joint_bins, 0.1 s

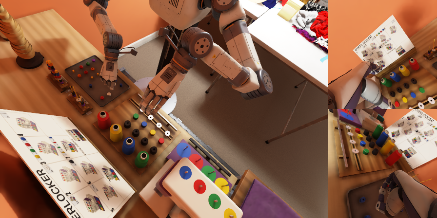R joints 35 27 -69 107 23 -62 33, 454 7 810, 0 0 -100, 77 64 0, 7, tips 17 30 106, 18 61 107, 6 43 69, -10 41 61, -21 40 55. L joints 43 62 -30 126 55 -90 45, 500 290 1074, 0 0 -100, -100 0 0, 96, tips 15 12 123, 21 -106 124, 4 -106 125, -13 -107 122, -28 -104 102. Torso joints 745. Base. Camera 790 448 1550, -50 -19 -85, -65 73 22

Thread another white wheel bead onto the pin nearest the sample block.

137 131 131 126 141 127 123 10 128 128 128 128 128 128 128 129 127 128 128 128 128 129 127 128 128 128 128 128 128 128 255 128 128 128 128 128 128 128 128 128 128 128 128 128 128 128 128 128 128 128
